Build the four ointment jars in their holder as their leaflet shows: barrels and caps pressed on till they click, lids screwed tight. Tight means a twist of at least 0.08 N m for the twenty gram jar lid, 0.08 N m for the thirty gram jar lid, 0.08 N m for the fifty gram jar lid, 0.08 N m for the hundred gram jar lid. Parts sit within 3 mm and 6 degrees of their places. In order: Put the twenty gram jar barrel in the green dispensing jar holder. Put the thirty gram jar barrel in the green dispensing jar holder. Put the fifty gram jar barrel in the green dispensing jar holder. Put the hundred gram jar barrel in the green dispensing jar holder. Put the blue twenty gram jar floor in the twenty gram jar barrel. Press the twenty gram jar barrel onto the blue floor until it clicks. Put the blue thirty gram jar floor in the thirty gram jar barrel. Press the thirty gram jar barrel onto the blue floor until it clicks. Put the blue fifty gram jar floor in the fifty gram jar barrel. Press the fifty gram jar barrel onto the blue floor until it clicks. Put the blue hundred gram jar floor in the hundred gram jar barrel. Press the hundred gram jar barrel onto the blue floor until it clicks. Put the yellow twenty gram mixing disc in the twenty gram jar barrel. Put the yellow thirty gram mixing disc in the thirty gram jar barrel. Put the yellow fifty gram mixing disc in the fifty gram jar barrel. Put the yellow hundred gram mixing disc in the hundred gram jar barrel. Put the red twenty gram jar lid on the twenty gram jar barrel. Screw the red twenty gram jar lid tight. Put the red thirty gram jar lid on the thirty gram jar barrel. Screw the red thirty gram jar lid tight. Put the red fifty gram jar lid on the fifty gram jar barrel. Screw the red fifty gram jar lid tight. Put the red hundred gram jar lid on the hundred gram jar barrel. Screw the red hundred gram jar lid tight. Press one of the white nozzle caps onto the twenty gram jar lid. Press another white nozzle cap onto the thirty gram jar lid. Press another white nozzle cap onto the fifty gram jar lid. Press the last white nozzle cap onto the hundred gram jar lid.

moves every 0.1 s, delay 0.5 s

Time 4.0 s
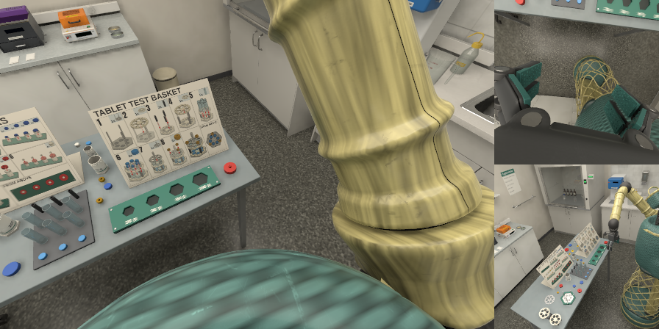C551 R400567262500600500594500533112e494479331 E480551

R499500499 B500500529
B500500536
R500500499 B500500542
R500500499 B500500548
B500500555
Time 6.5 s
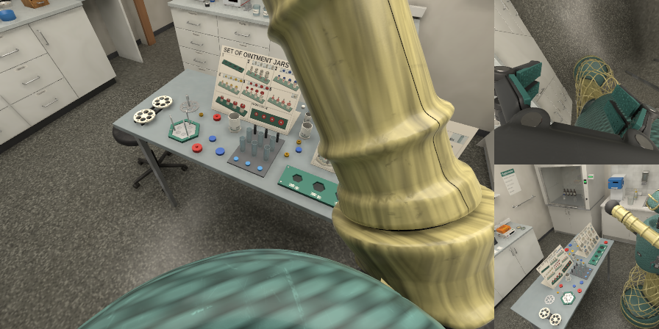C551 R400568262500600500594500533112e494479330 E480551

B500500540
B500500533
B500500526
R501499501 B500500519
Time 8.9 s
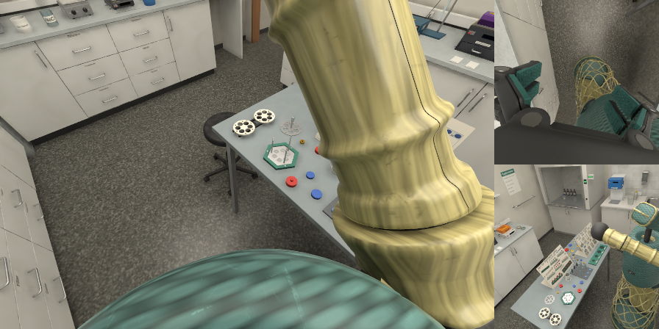C551 R400567262500600500594500533112e495479331 E480551

B547500500
B540500500
B533500500
B525500500
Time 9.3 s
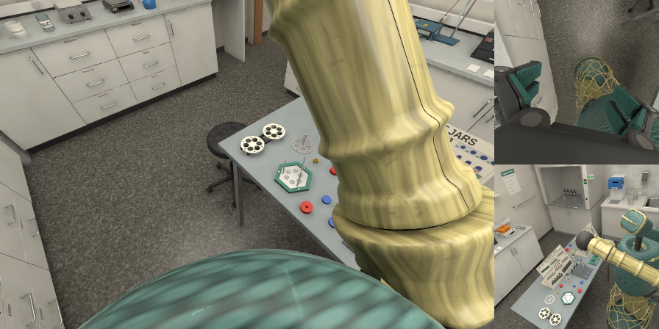C551 R400567262500600500594500533112e494479333 E480551

B517500500
B508500500
B502500497
B500500491
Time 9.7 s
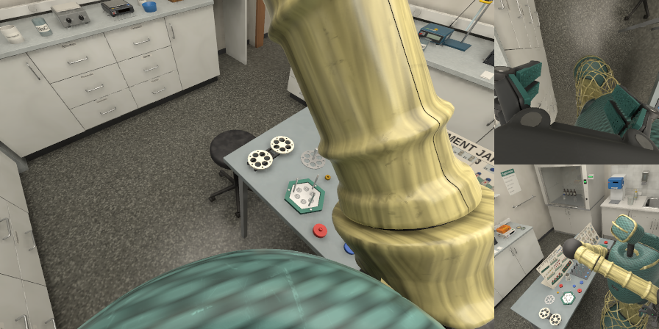C551 R400567262500600499594500533112e494479332 E480551

B499500483
B499500475
B500500467
R501500500 B500500459
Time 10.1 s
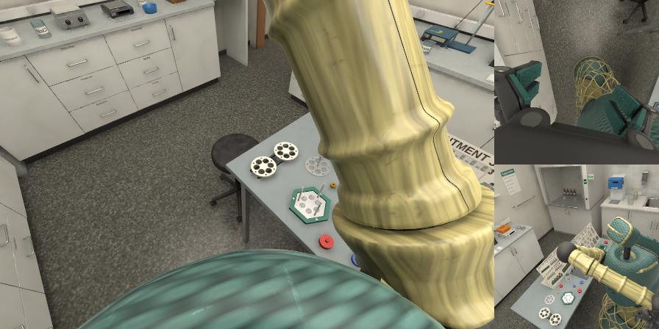C551 R400568262500600499594500533112e495479330 E480551

B499500452
B500500446
B500500440
R500500501 B500500435
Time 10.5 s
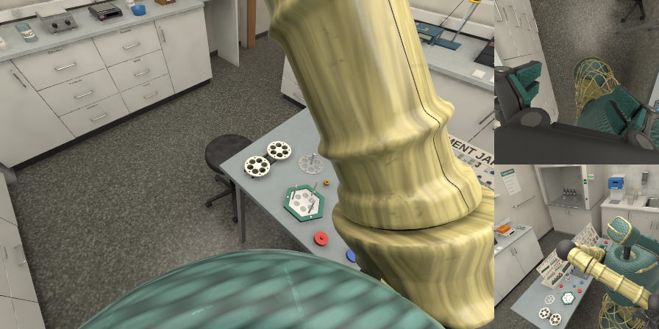C551 R400568262500600500594500533112e496479330 E480551

B500500430
R501499500 B500500426
B500500423
B500500420
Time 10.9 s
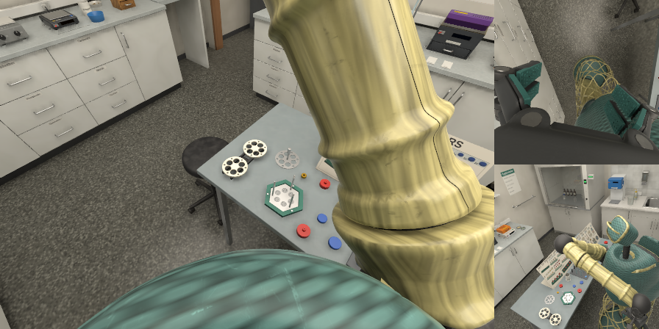C551 R400568262500600500594500533112e495479331 E480551

R500500500 B500500419
B500500419
B500500419
B500500419
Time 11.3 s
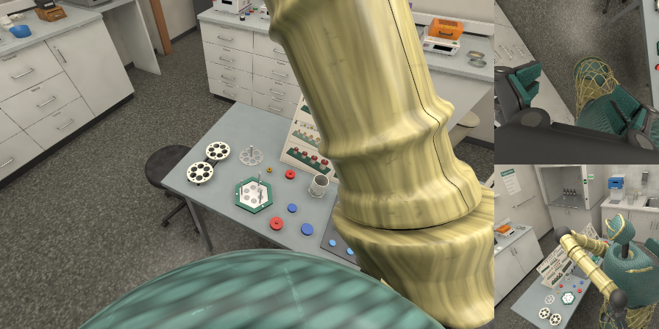C551 R400567262500600500594500533112e495479331 E480551

B500500421
B500500424
B500500428
B500500432
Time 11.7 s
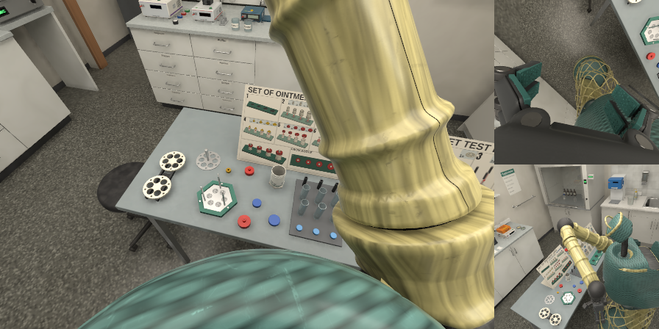C551 R400567263500600499594500533112e498479331 E480551

B500500437
B500500442
B500500448
R499500499 B500500455
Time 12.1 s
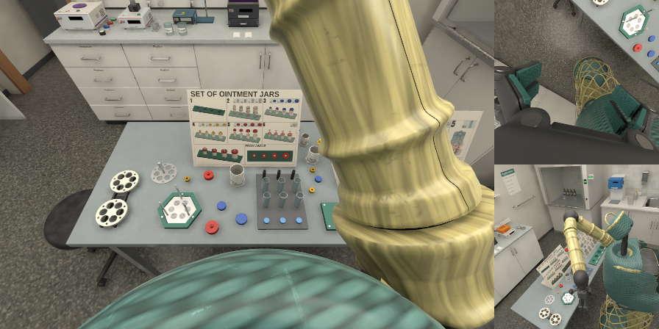C551 R400567263500600499594500533112e498479331 E480551

B500500463
B500500470
R500500499 B500500478
R500500499 B500500486
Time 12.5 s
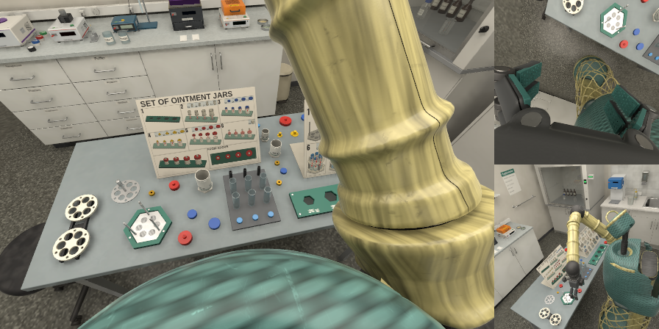C551 R400567263500600499594500533112e497479331 E480551

hold
R499500499
hold
hold
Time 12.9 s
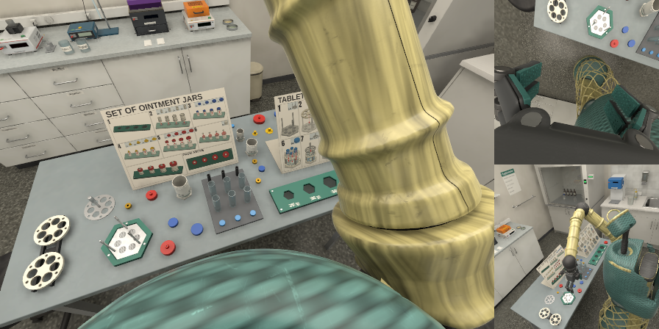C551 R400567262500600499594500533112e495479331 E480551

hold
hold
R499500500
R497501501500500501500
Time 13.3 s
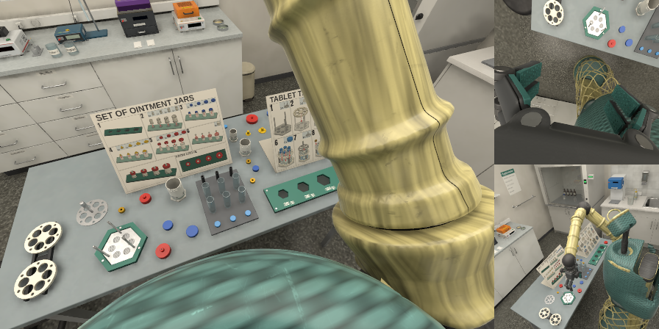C551 R400568262500600500594500533112e495479331 E480551

R495503504501501503500
R493504506502502504500
R491504508502502505500
R487505510502502507500
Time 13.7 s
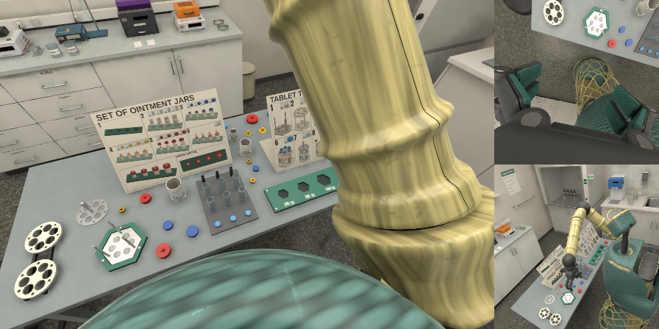C551 R400567262500600500594500533112e494479331 E480551

R485506512503503509500e503500502
R483506514503503510500
R481506515503502511500
R480505516503502512500
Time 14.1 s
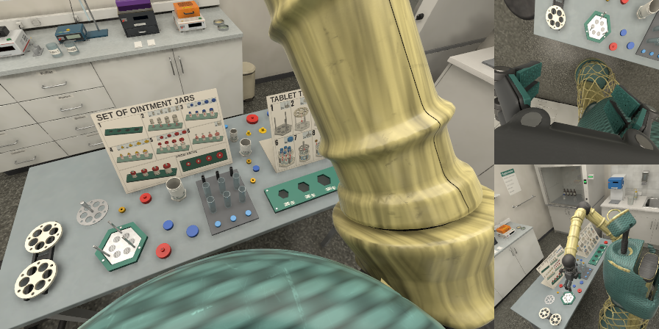C551 R397569264495600501595504531112e495479330 E480551

R479505517503502514500
R478503517503501515500e505498501
R477502517503500515500
R477502517502499515500
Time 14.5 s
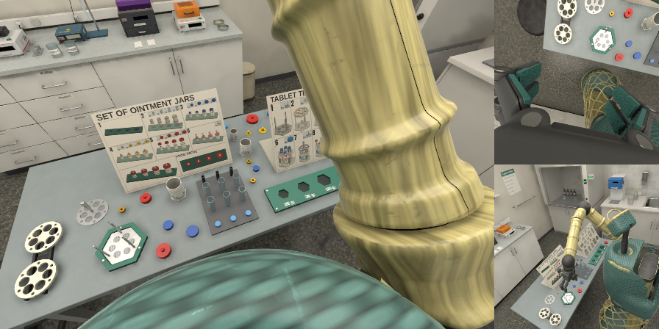C551 R389572271480598506595517527112e496479331 E480551

R478502516502498516500
R480500513502496516500
R483499511501494516500e507496499
R485500509499493515500e508495499
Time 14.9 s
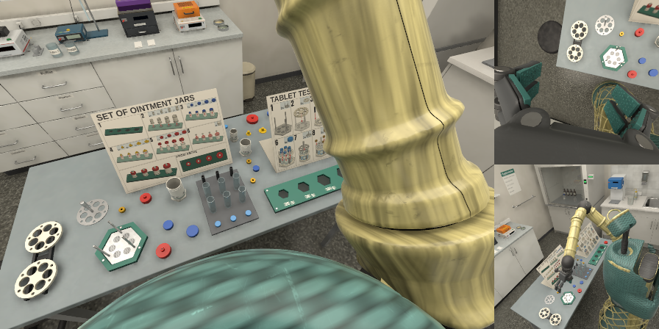C551 R380574277463592511591533527112e497478331 E480551

R488500505499492513500e507496500
R492501502499490512500e507497500
R497503500498488510500e509497501
R501502501500486509500e510496501
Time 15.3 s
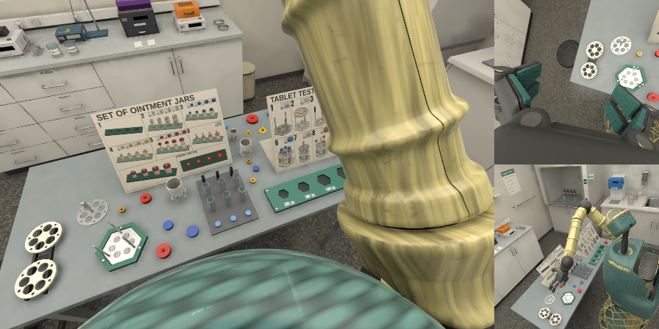C551 R371574284443581511579552532112e500477331 E480551

R502498505503485508500e511495500
R504496507506483506500e512493499
R507496508507482505500e513492497
R512499509508483504500e514492497
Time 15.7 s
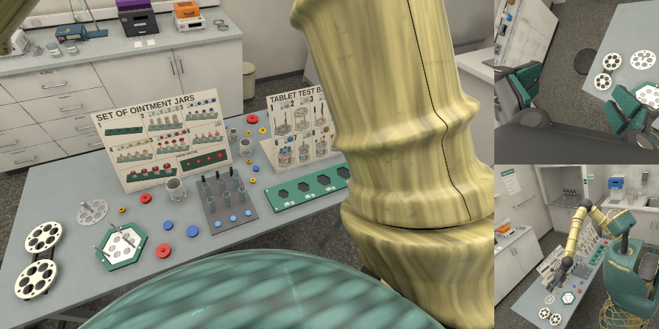C551 R366575286427568499561567542112e503475331 E480551

R516503510509483501500
R520505511509482499500
R523508512509482497500e514493496
R527511514510483496500e513492495
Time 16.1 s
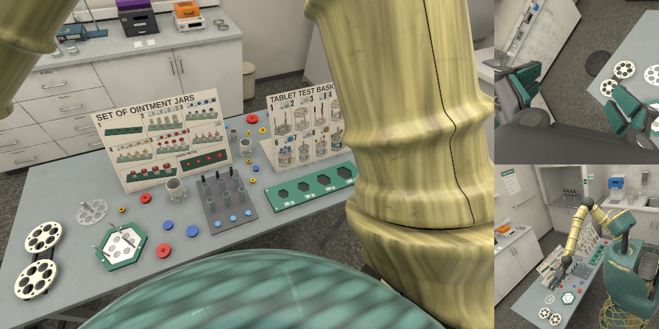C551 R367574288422561486544569558112e508473331 E480551

R530513516510484494500e512491494
R532514518510485492500e512491494
R535516521510486490500e511492493
R536516523511487489500e511492493
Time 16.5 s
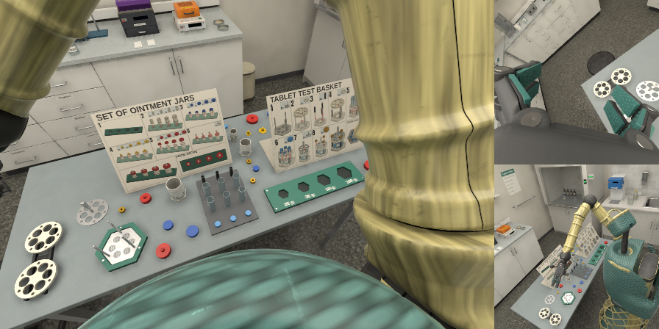C551 R375575293427563474524560576112e514470330 E480551

R537515525511488489500e510492493
R538514527511489488500e510492492
R538513528510490488500e509493493
R538512529510491488500e508494493
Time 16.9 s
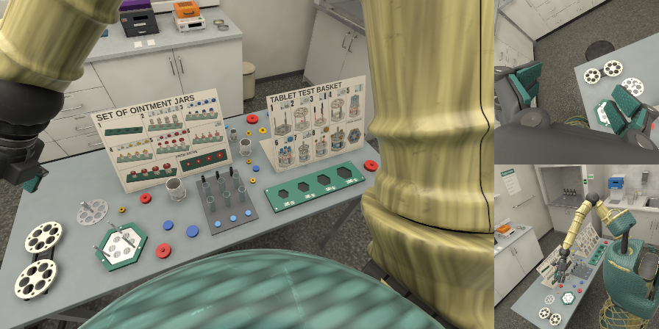C551 R389582300440573468509546588112e520467328 E480551

R537510529510493488500e508494493
R535508529510494488500e506494493
R532506528510494488500e505495493
R530504527509495489500e505495494
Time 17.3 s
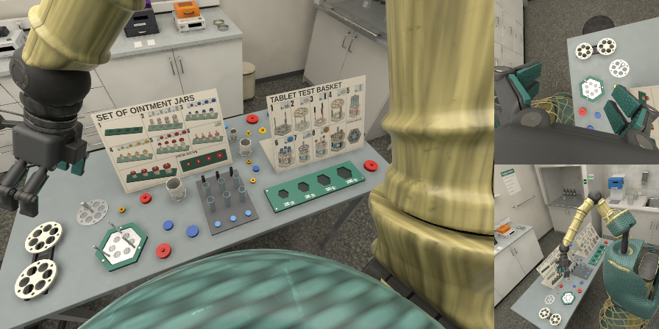C551 R406588312459587472499530595112e526464327 E480551

R528502525508496490500e505495494
R526501523508497491500e504495495
R522501519507497492500e503497495
R518500517506498493500e502497495
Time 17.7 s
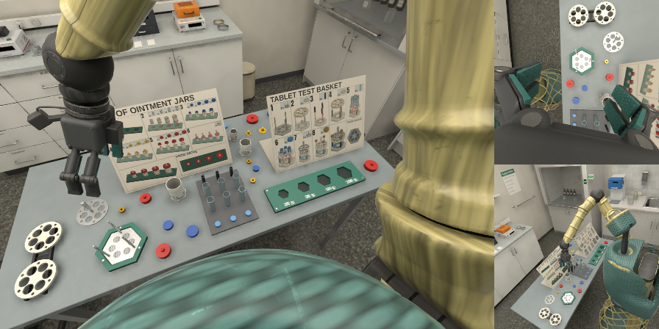C551 R422592325477595481492517598112e530463325 E480551

R514499515505498494500e501497496
R511498512504498496500e501497497
R508499508503499497500e501498497
R505499504502500498500e500499497
